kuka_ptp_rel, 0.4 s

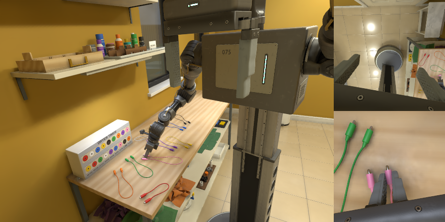R joints -40 31 10 104 -9 -56 82, 208 -549 15, 22 -38 -90, -86 -51 0, 12. L joints 139 -1 -133 66 -77 61 143, 573 129 641, 0 0 -100, 0 -100 0, 110. Torso joints 930. Base. Camera 819 290 717, -65 -66 -38, -69 72 -8

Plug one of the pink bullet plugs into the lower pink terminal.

R: PTP_REL {A1 1.65, A2 0.49, A3 13.33, A4 5.00, A5 -22.48, A6 -6.55, A7 15.34}
R: GRIP(0.2)
L: PTP_REL {A1 0.03, A2 -0.06, A3 -0.28, A4 -0.19, A5 0.01, A6 0.25, A7 -0.24}
